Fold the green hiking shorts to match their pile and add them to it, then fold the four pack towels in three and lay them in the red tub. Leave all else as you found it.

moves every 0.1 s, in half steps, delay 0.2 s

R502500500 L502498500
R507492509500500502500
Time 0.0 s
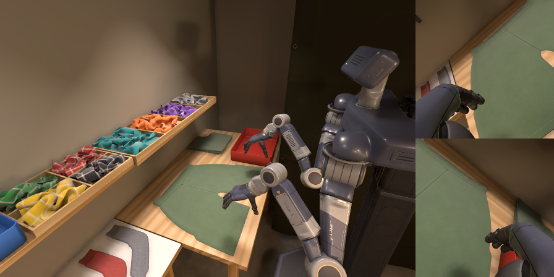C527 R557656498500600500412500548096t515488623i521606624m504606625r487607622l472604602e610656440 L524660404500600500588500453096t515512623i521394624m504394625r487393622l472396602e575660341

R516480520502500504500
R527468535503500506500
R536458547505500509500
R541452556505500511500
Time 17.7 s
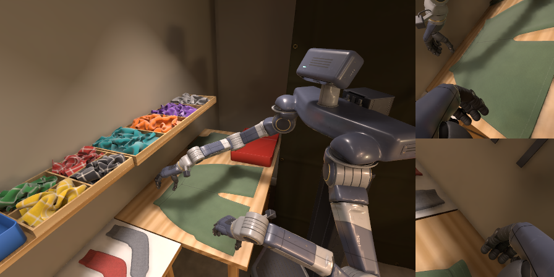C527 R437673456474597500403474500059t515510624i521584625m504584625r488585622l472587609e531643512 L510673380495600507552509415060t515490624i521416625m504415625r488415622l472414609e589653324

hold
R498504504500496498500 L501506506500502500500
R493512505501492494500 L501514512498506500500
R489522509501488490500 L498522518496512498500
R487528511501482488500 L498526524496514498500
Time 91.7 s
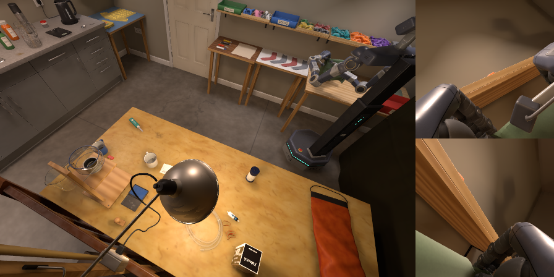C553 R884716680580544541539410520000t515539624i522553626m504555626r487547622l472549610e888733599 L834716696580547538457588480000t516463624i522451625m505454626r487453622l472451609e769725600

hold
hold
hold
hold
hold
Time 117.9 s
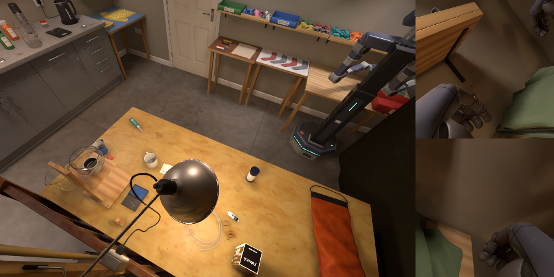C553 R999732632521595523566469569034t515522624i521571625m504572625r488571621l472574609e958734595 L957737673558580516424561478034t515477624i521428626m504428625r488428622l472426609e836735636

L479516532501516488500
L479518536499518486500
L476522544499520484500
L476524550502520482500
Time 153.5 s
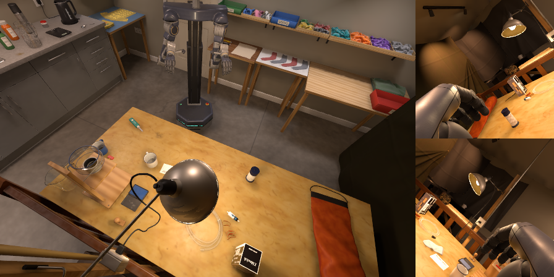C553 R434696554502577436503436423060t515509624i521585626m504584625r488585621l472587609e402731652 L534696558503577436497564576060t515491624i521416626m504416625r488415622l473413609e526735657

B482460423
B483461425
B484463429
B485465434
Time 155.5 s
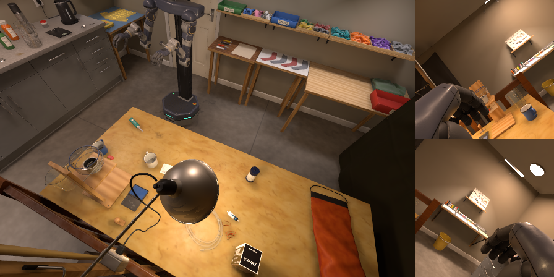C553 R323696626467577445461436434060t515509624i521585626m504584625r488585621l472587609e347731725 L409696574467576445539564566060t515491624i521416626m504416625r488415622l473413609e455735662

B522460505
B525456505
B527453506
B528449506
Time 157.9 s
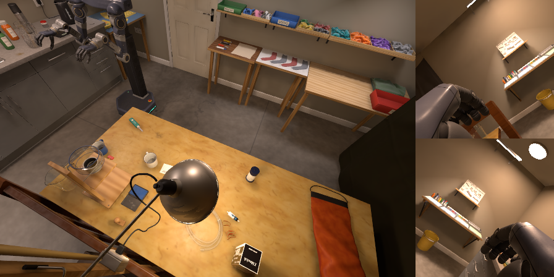C553 R180696610474577442469436430060t515509624i521585626m504584625r488585621l472587609e193731711 L271696568474576441531564570060t515491624i521416626m504416625r488415622l473413609e308735661

B506489501
B503495501
hold
hold
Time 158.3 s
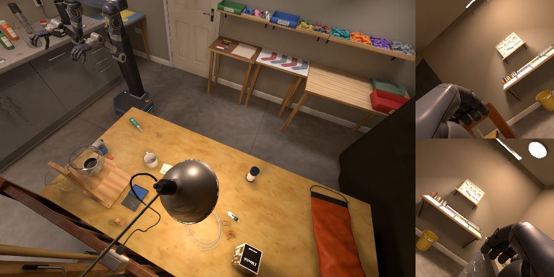C553 R174696608474577442469436430060t515509624i521585626m504584625r488585621l472587609e187731710 L265696568474577441531564570060t515491624i521416626m504416625r488415622l473413609e302735660

hold
hold
R498502502 L500500502
R497508508504500498500 L506506504504500498500
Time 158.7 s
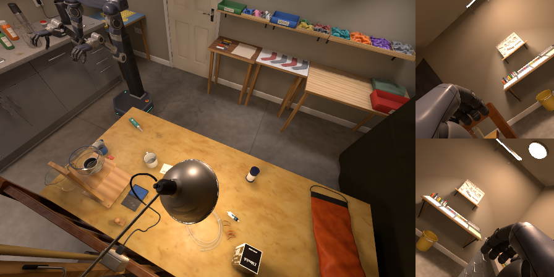C553 R175696608474577442469436430060t515509624i521585626m504584625r488585621l472587609e187731710 L266696568474576441531564570060t515491624i521416626m504416625r488415622l473413609e302735660

R499514514510500495500 L516516505510500495500
R496522520517500491500 L523524508517500491500
R492530523521500490500 L527532510523500490500
R488536527525500490500 L529536509525500490500
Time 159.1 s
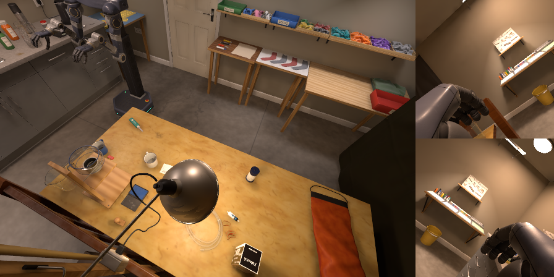C553 R174700611477582447467443425060t515509624i521585626m504584625r488585621l472587609e186730710 L269700569477582447533558575060t515491624i521416626m504416625r488415622l473413609e301735659

R488540527527500488500 L531538509527500488500
R488540529527498488500 L533540511527500488500
R490540529527498488500 L533540511527500488500
R490538527525500490500e478488504 L531538511525500488500
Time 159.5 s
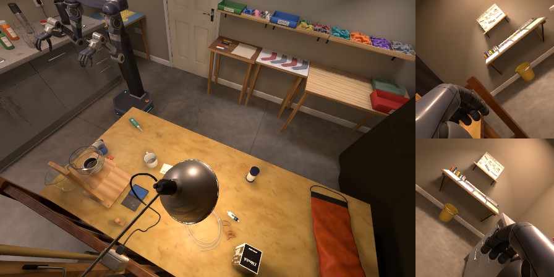C553 R171709617485592465463461415060t515509624i521585626m504584625r488585621l472587609e183729711 L276709571484592465537539584060t515491624i521416626m504416625r488415622l473413609e299734655

R490534525523500490500 L529534510523500490500
R492526519519500492500 L523526508519500492500
R497518514512500495500 L518518505513500493500
R499510508506500497500 L510510505506500497500
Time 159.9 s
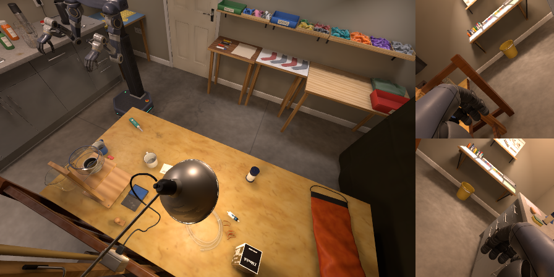C553 R169717623492598481461480410060t515509624i521585626m504584625r488585621l472587609e179727712 L282717574492598481539521590060t515491624i521416626m504416625r488415622l473413609e298733651

hold
hold
hold
hold
B502500500
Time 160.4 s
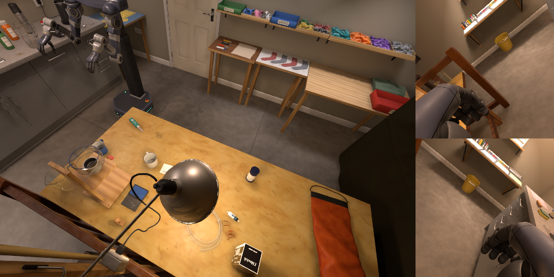C553 R169719624494599484461483410060t515509624i521585626m504584625r488585621l472587609e179726712 L283718574493598484540517590060t515491624i521416626m504416625r488415622l473413609e298733651

R502498502 B505500500
B509500500
B513499500
B516499500
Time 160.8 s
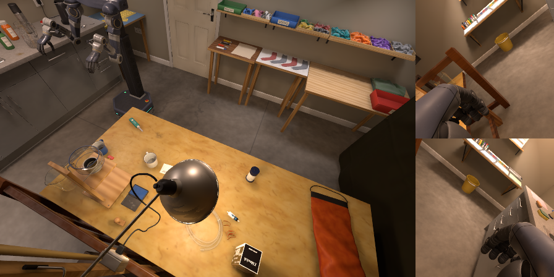C553 R168718623493598484461483410060t515509624i521585626m504584625r488585621l472587609e178726710 L282718573493598484540518590060t515491624i521416626m504416625r488415622l473413609e297733649

B519499500
B523499500
B527498500
B530498499
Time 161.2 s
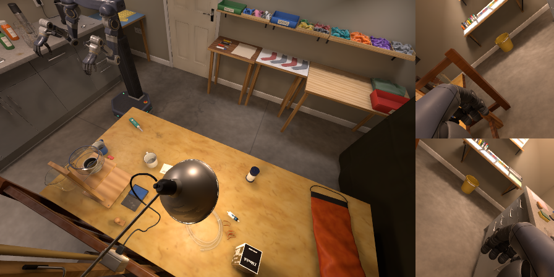C553 R164718615493598484461483410060t515509624i521585626m504584625r488585621l472587609e174726702 L278718565493598484540518590060t515491624i521416626m504416625r488415622l473413609e293733641

B533498499
B536498500
B539498500
B541498500
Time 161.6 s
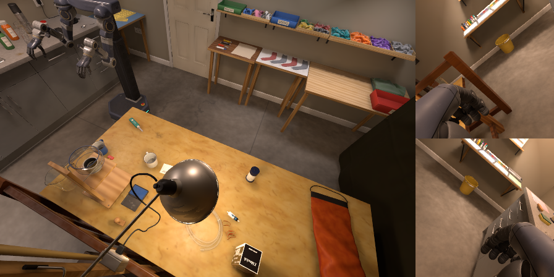C553 R157718602494598484461483410060t515509624i521585626m504584625r488585621l472587609e167726690 L271718552493598484540517590060t515491624i521416626m504416625r488415622l473413609e286733628

B544497499
B547497499
B550497500
B552497500
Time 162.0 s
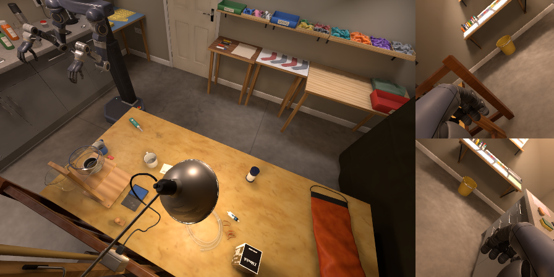C553 R148718585493598484460483410060t515509624i521585626m504584625r488585621l472587609e158726672 L262718534493598484540518590060t515491624i521416626m504416625r488415622l473413609e277733611

B553497499
B555497499
B557497500
B559497500
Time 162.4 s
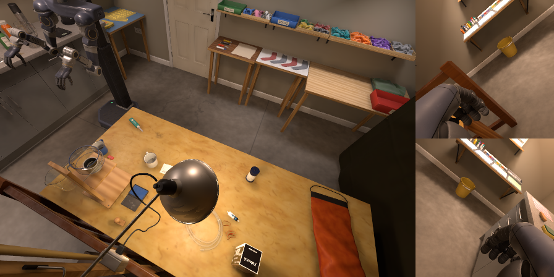C553 R137718563493598484460483410060t515509624i521585626m504584625r488585621l472587609e147726651 L251718513493598484540517590060t515491624i521416626m504416625r488415622l473413609e266733589

B560497499
B561496499
B562496500
B563497500
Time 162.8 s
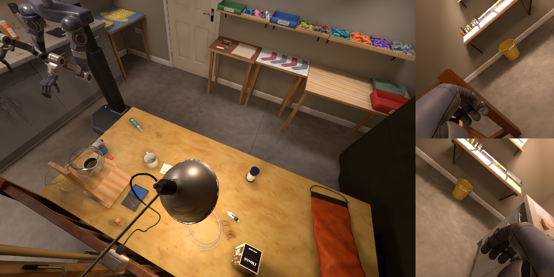C553 R125718539493599484460483410060t515509624i521585626m504584625r488585621l472587609e135726627 L239718489493598484540517590060t515491624i521416626m504416625r488415622l473413609e253733565

B563497499
L502500500 B563496499
B564496500
B564496500
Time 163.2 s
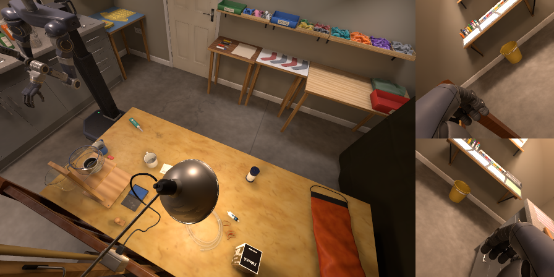C553 R111718515493599484460483410060t515509624i521585626m504584625r488585621l472587609e122726602 L226718464493598484540517590060t515491624i521416626m504416625r488415622l473413609e240733540

B563496499
B562497499
B561497499
B561497500
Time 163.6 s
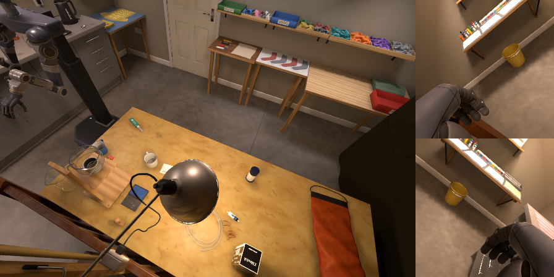C553 R098719489493599484460483410060t515509624i521585626m504584625r488585621l472587609e109726577 L212718438493598484541517590060t515491624i521416626m504416625r488415622l473413609e227733515

B560496500
B558496499
B556497499
B555497500
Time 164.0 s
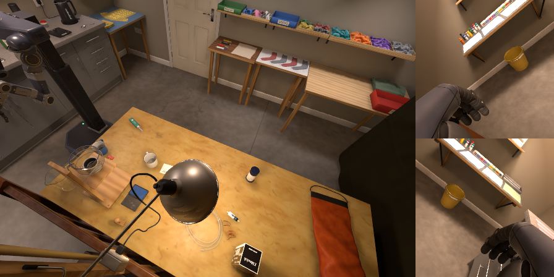C553 R086719466493599484460483410060t515509624i521585626m504584625r488585621l472587609e097726554 L199718415493598484541517590060t515491624i521416626m504416625r488415622l473413609e215733491

B553497500
B551497499
B548497499
B546498500
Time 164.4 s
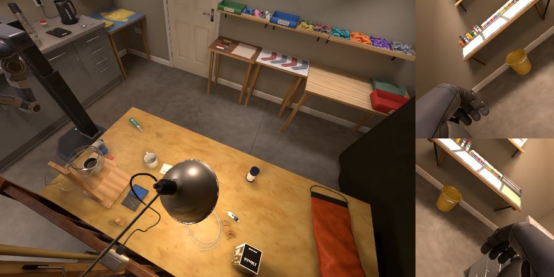C553 R074718445493599484459483410060t515509624i521585626m504584625r488585621l472587609e086726533 L188718393493598484541517590060t515491624i521416626m504416625r488415622l473413609e204733470

B543498500
B541498500
B538498500
B535498499
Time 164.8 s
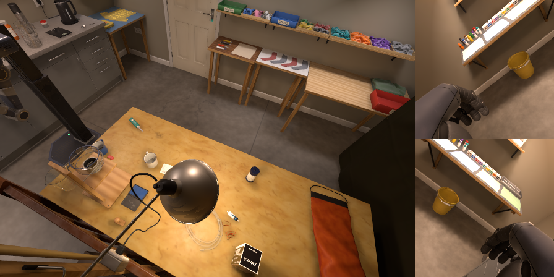C553 R065718428493599484459483410060t515509624i521585626m504584625r488585621l472587609e077727515 L179718376493598484541517590060t515491624i521416626m504416625r488415622l473413609e194733453

B532498499
B528498500
B525498500
B522499500
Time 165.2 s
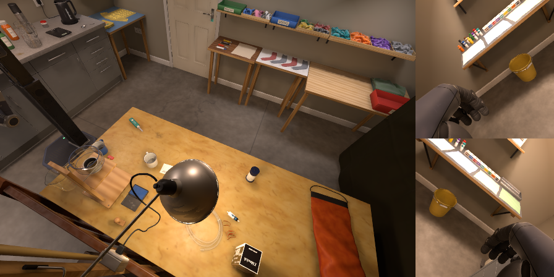C553 R058719415493599484459483410060t515509624i521585626m504584625r488585621l472587609e070727503 L172718363493598484541517590060t515491624i521416626m504416625r488415622l473413609e188733440

B518499500
B514499500
B511499500
B508500500
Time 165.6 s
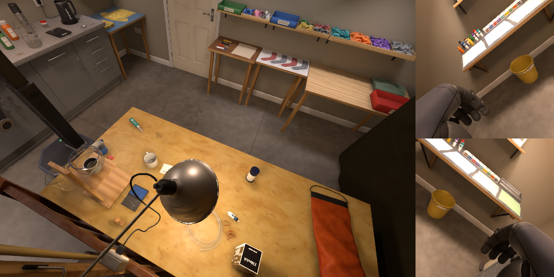C553 R054719407493599484459483410060t515509624i521585626m504584625r488585621l472587609e066727495 L168718356493598484541517590060t515491624i521416626m504416625r488415622l473413609e184733432

B504500500
B502500500
B504500500
B508500500
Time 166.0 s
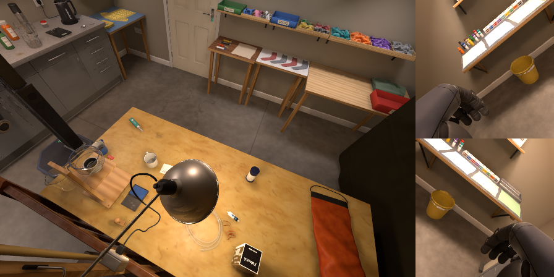C553 R053718405493599484459483410060t515509624i521585626m504584625r488585621l472587609e065727493 L167718354493598484541517590060t515491624i521416626m504416625r488415622l473413609e183733430

B513499500
B517499500
B521499500
B525499500
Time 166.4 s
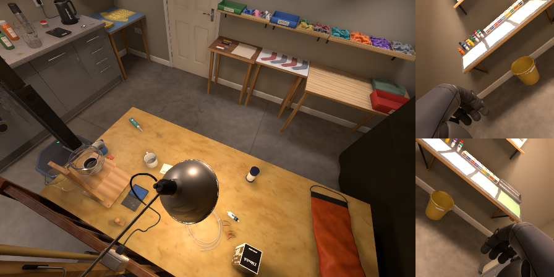C553 R051718401493598484459483410060t515509624i521585626m504584625r488585621l472587609e062726488 L165718349493598484541517590060t515491624i521416626m504416625r488415622l473413609e180733426

B529499500
B533499500
B537498501
B540498501
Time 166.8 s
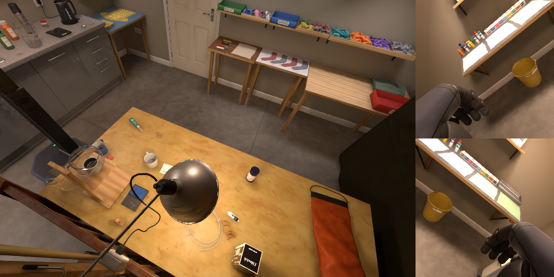C553 R045718390493598484459483410060t515509624i521585626m504584625r488585621l472587609e057726477 L159718338493598484541518590060t515491624i521416626m504416625r488415622l473413609e174733414

B543498500
B546498500
B549498500
B552498501
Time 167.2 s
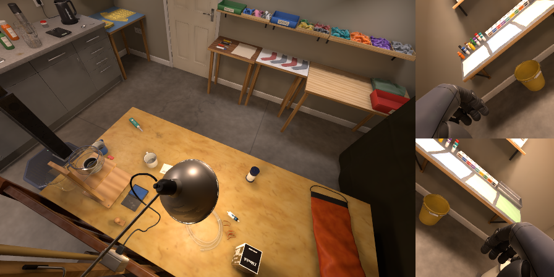C553 R037718372493598484459483410060t515509624i521585626m504584625r488585621l472587609e048726460 L150718321493598484541517590060t515491624i521416626m504416625r488415622l473413609e166733397

B554497501
B556497500
B558497500
B560498501
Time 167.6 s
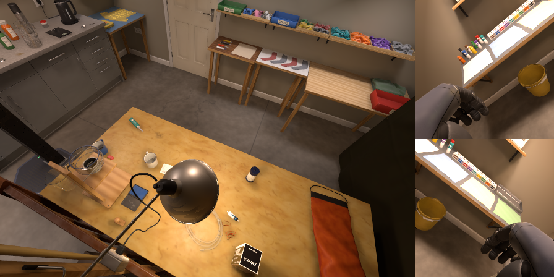C553 R026718351493598484460483410060t515509624i521585626m504584625r488585621l472587609e037726438 L140718299493598484541517590060t515491624i521416626m504416625r488415622l473413609e155733376

B561498501
B561497500
B562497500
B562497501
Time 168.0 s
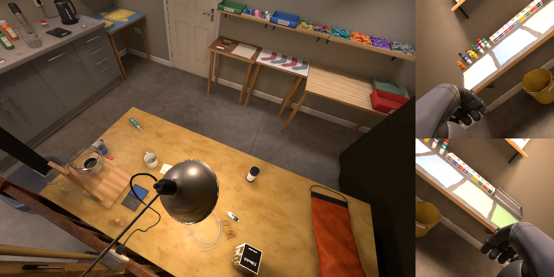C553 R014718326493599484460483410060t515509624i521585626m504584625r488585621l472587609e025726414 L128718275493598484541517590060t515491624i521416626m504416625r488415622l473413609e143733352

B562497501
B562497500
B562497500
B561497501
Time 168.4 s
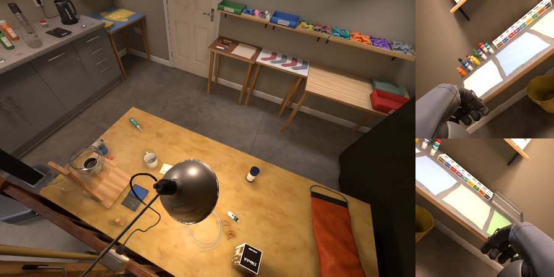C553 R001718301493598484460483410060t515509624i521585626m504584625r488585621l472587609e012726389 L115718250493598484540517590060t515491624i521416626m504416625r488415622l473413609e130733327

B560498501
B559498500
B557497500
B554497501
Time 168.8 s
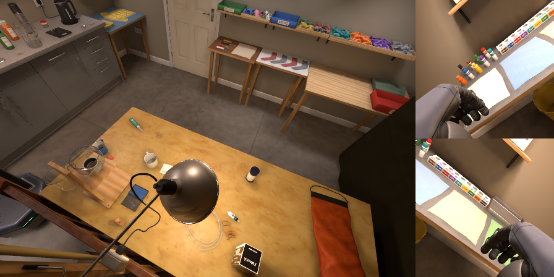C553 R000718277493599484460483410060t515509624i521585626m504584625r488585621l472587609e000726365 L103718226493598484540517590060t515491624i521416626m504416625r488415622l473413609e118733303

B552498501
B550498500
B547498500
B544498500
